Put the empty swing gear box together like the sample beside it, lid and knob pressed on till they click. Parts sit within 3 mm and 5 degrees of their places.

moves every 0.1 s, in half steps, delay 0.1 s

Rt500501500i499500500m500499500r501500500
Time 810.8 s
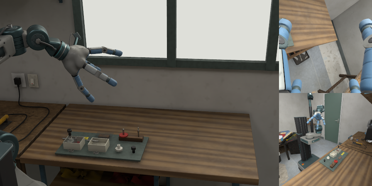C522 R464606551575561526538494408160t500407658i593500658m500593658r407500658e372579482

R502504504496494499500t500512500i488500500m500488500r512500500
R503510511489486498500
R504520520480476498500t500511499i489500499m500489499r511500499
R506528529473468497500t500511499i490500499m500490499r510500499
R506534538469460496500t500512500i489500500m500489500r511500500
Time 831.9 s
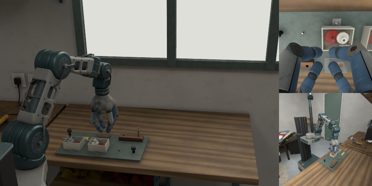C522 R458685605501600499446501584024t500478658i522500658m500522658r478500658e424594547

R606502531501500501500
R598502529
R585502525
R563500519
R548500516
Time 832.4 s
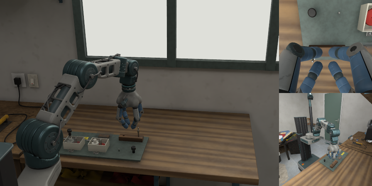C522 R485685613500600499446501584024t500478658i522500658m500522658r478500658e445606555

R527500508
hold
hold
R500514500t500504500i496500500m500496500r504500500
R501530501t500505500i495500500m500495500r505500500
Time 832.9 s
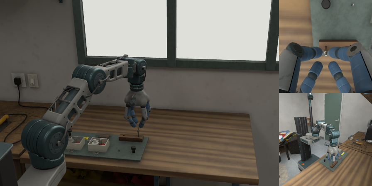C522 R491685615500600500446501584024t500478658i522500658m500522658r478500658e450611556

R499538501t500505500i495500500m500495500r505500500
R499534501t500505500i495500500m500495500r505500500
R499526499t500505500i495500500m500495500r505500500
R500516500t500505500i495500500m500495500r505500500
R500506500t500506500i495500500m500495500r505500500
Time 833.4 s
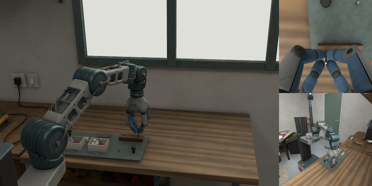C522 R491693615500600500446501584010t500486658i515500658m500515658r485500658e451613557

Rt500502500i494500500m500499500r506500500
Rt500503498i496500497m500495497r504500497
R500502500t500506496i490500494m500489494r510500494
Rt500510493i485500490m500484490r515500490
Rt500510494i485500491m500484491r515500491
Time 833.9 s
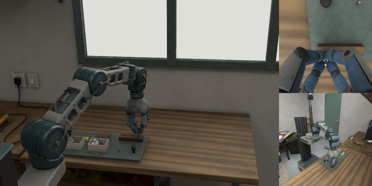C522 R491694615500600500446500584005t500488658i512500658m500512658r488500658e451614557

hold
Rm500485492
R500498500
R500486500
R500472500
R499454499
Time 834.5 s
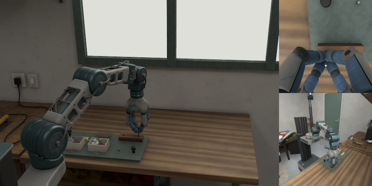C522 R491692615501600500446500584004t500489657i511500657m500512657r489500657e451613557

R493442496e490482493
R468442490e468466488
R440454483e448450480
R419476476e435446477
R413496471e429452474
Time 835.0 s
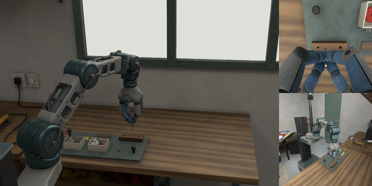C522 R482679612501600500445500584004t500489657i511500657m500512657r489500657e444605554

R411504471499500501500
R409504472
R412504472
R412504472
R421504474
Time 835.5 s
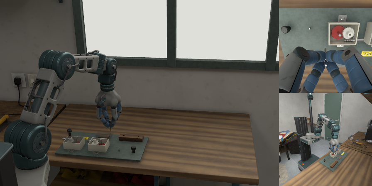C522 R458680605500600500445500584004t500489657i511500657m500512657r489500657e426593546

R432504480
R451502486
R467502489t500508496m500484491
R484502494
hold
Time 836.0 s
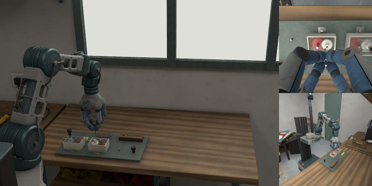C522 R444681601500600500446500584004t500489657i511500657m500512657r489500657e415589541

R500500500
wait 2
R500504500501500501500
R499508499
R499510499503500500500
R497512500
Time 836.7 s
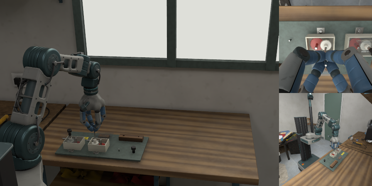C522 R444682600500600500446499584004t500489657i511500657m500512657r489500657e415588541

R500512500501500501500
R501512499
R501510499
R500510500
R501512501
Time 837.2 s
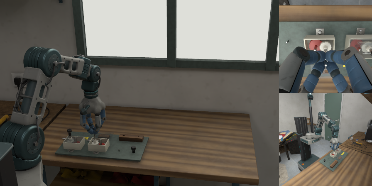C522 R444685600499600502445498584004t500489657i511500657m500512657r489500657e415589541

R501512501
R500512500
R500510500
R500510500
R500512500
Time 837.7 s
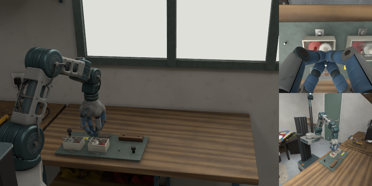C522 R444689601499600501445498584004t500489657i511500657m500512657r489500657e416590542

R500512500
R500510500
R500510500
R500512500
R500512500
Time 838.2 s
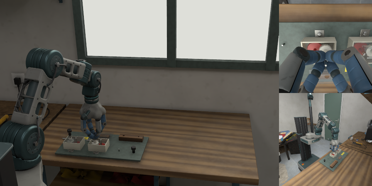C522 R444692601499600502445498584004t500489657i511500657m500512657r489500657e416591543

R500512500
R500510500
R500510500
hold
R500500500
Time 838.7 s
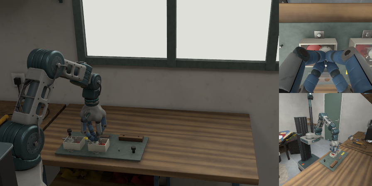C522 R444694601499600502446498584004t500489657i511500657m500512657r489500657e417592544

hold
hold
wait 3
Rt500496500i503500500m500503500r497500500
hold
hold
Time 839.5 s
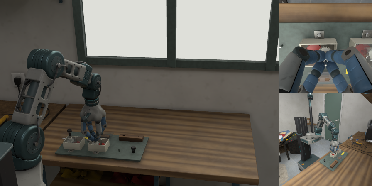C522 R444694601499600502446498584007t500487657i513500657m500513657r487500657e417591544

Rt500496499i503500500m500503500r497500500
Rt500496499
Rt500496499i503500500m500503500r497500500
Rt500496499i503500500m500503500r497500500
Rt500496499
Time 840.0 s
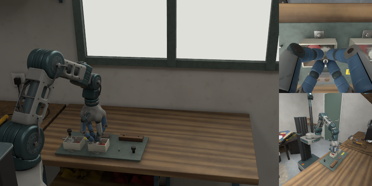C522 R444694601499600502445498584016t500481656i517500657m500517657r484500657e417592544

Rt500495500i503500500m500503500r497500500
Rt500494501i503500500m500503500r497500500
Rt500493502
Rt500493501i503500500m500503500r497500500
R501498499t500493501i503500500m500503500r497500500
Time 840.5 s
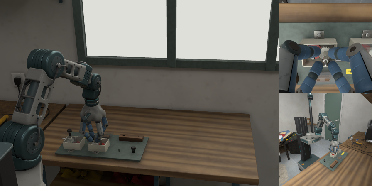C522 R444694601499600502445498584029t500473656i521500657m500521657r480500657e417592544

R501486499500502500500t500493501
R500474500500506500500t500493501i503500500m500503500r497500500
R500460503500516500500t500493501
R500454508499524499500t500494500i503500499m500503499r497500499
R508458524499528499500
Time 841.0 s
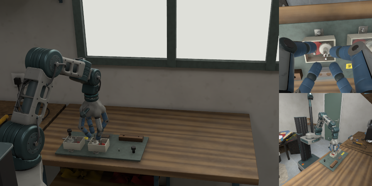C522 R444688601499600502453498588044t500462658i524500657m500525657r476500657e416590542

R512470540499528501500i503500500m500503500r497500500
R515486552499528501500i504500500m500503500r496500500
R516500554500530500500i504500500m500503500r496500500
R517506556500530500500i504500500m500503500r496500500
R517508556500528500500i505500501m500504500r495500501
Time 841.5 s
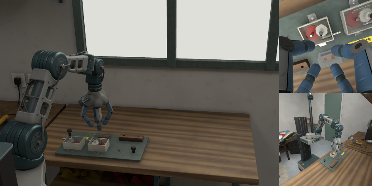C522 R447683613500600501478499598050t500459657i529500656m500528656r471500656e419594548

R515518552500528500500i505500501m500504500r495500501
R512530543500528500500i505500501m500504500r495500501
R509538529500528500500i505500500m500505500r495500500
R506540514501530499500i505500500m500505500r495500500
R502534504501530499500i505500500m500505500r495500500
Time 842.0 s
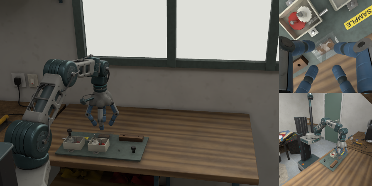C522 R451690624500600499505501600056t500459657i536500657m500535657r464500657e425605559

R499524501500526500500i505500501m500505501r495500501
R500514500501516501500i505500501m500506501r495500501
Ri505500500r495500500
Ri504500500r496500500
Ri504500500m500502500r496500500
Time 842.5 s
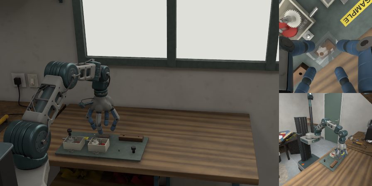C522 R451694624500600500521500598063t500459657i543500658m500542657r457500658e425608560

Ri505500500r495500500
R500506500i505500500r495500500
R500516500i505500500r495500500
R500526500i505500500r495500500
R500532500i505500500r495500500
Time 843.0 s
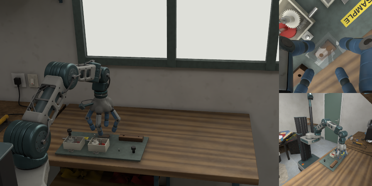C522 R451696624500600500520500598065t500459657i549500658m500543658r451500658e425608560

R500530500
R500526500
R501516499
R500508500
R500504500
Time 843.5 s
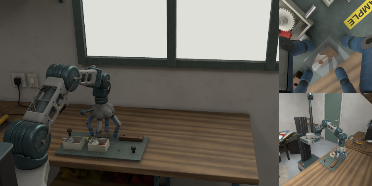C522 R451703624500600500520500598065t500459657i553500658m500543658r447500658e426611562

hold
hold
hold
Rt500511500i488500500m500488500r512500500
hold
Rt500505500i487500500m500488500r513500500
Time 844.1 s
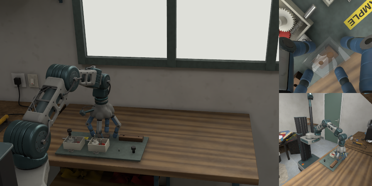C522 R451703624500600500520500598057t500463658i549500658m500540658r452500658e426611562

Ri497500499m500495498r503500499
Rt500506497i492500497m500490496r508500497
Rt500511496i486500496m500485494r514500496
Rt500511496i484500496m500483494r516500496
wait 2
R500484500
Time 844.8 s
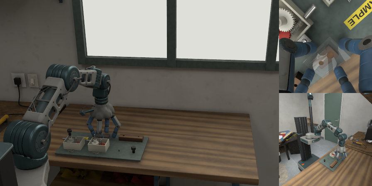C522 R451703624500600500520500598056t500464657i547500658m500539658r454500658e426611562

R500468500
R500448500
R500434497
R498424482
R494424462e477454460
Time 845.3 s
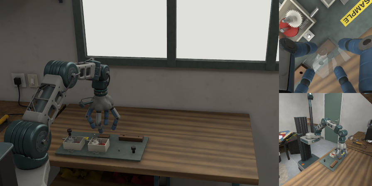C522 R451691623500600500520500598056t500464657i547500658m500539658r454500658e425607560

R489450434
R487482413
R488504414
R491514430
R493522456
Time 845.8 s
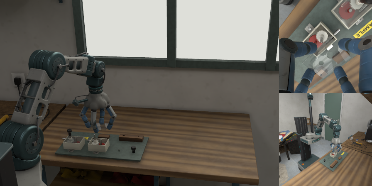C522 R448683604500600501520499598056t500464657i547500658m500539658r454500658e418593546

R497522479
R498514493
hold
hold
hold
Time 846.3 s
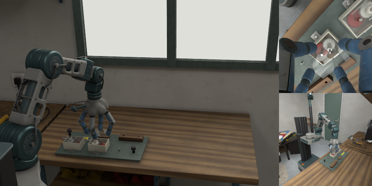C522 R447687600500600500520500598056t500464657i547500658m500539658r454500658e416591543

R500502500
R500506500
R500510500
R500510500
R501510499
R501512499
